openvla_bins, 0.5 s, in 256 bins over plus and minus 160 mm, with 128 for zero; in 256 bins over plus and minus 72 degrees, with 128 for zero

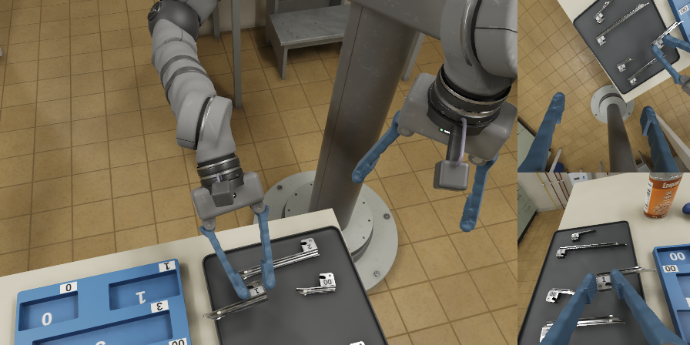R -6 166 688, 28 95 11, -93 30 -19, 24. L 193 26 570, -2 59 81, -87 -41 28, 124. Camera 731, 2 -59 -81

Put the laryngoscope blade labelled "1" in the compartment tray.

42 117 142 130 141 133 28 128 128 128 128 128 128 255
